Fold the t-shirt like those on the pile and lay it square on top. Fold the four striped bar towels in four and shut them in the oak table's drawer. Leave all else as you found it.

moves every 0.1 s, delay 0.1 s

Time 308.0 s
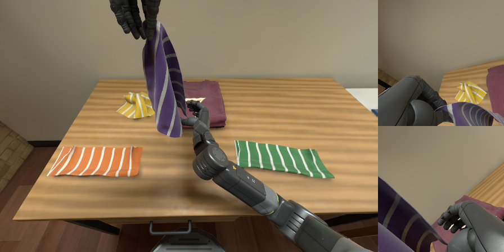C550 R499592347428520567566490574052t515513624i521580625m504581626r487581622l473582609e579621261 L483526338491599513556515419000t514458625i523449626m503454625r488453622l472451610e427499285 E500546

Ri500495500r500495500
Rt500504500i500495500m500494500r500494500l500496500
Rt500504500i500495500m500494500r500494500l500496500
Ri500495500m500494500r500494500l500496500
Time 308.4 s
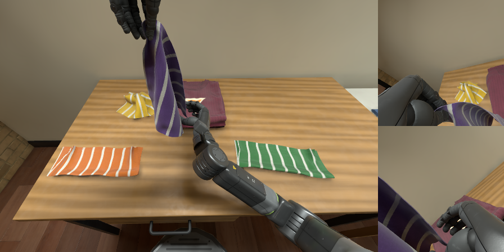C550 R499592347428520567566490574039t515519624i521574625m504573626r487574622l473577609e579621261 L483526338491599513556515419000t514458625i523449626m503454625r488453622l472451610e427499285 E500546

Rt500504500i500495500m500494500r500494500l500496500
Rt500504500i500495500m500494500r500494500l500496500
Rt500504500i500495500m500494500r500494500l500496500
Rt500504500i500495500m500494500r500494500l500496500
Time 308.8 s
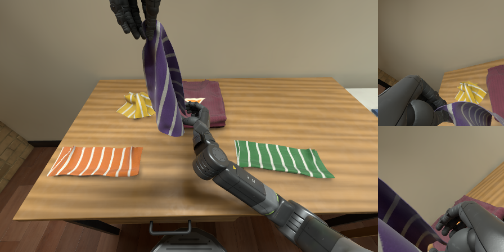C550 R499592347428520567566490574027t515524624i521567625m504565626r487566622l473572609e579621261 L483526338491599513556515419000t514458625i523449626m503454625r488453622l472451610e427499285 E500546

Rt500504500i500495500m500494500r500494500l500495500
Rt500504500i500495500m500494500r500494499l500495500
Rt500505500i500495500m500494500r500494499l500495500
Rt500505500i500495500m500494500r500494500l500494500
